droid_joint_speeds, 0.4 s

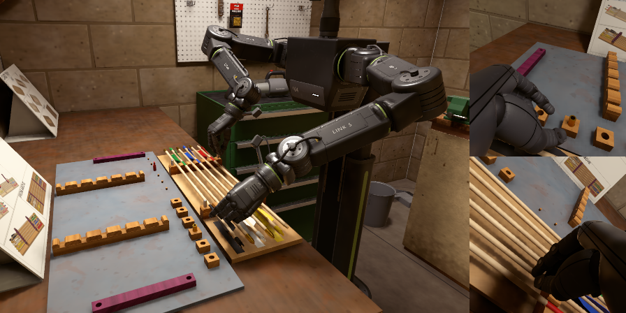R joints 102 5 -117 104 57 -71 110, 483 64 83, 0 0 -100, 100 0 0, 0, tips 12 35 104, 20 41 105, 5 41 105, -9 34 51, -18 34 46. L joints 85 69 -111 90 32 -17 124, 624 376 77, 45 -55 -70, -78 -62 -1, 11, tips 12 -23 105, 13 -56 106, 6 -37 62, -8 -34 55, -18 -33 50. Torso joints 779. Base. Camera 867 956 445, -41 -84 -36, -90 43 1

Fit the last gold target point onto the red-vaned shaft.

[0.00, 0.00, 0.00, 0.00, 0.00, 0.00, 0.00, 1.00, 0.000, 0.000, 0.000, 0.000, 0.000, 0.000, 0.000, 0.000, 0.000, 0.002, 0.000, -0.002, 0.000, 0.000, 0.000, -0.05, -0.02, 0.03, -0.06, -0.02, 0.05, 0.03, 0.87, 0.000, 0.000, 0.000, 0.000, 0.000, 0.000, 0.000, 0.000, 0.000, 0.000, 0.000, 0.000, 0.000, 0.000, 0.000, 0.000, 0.000, 0.000, 0.000]
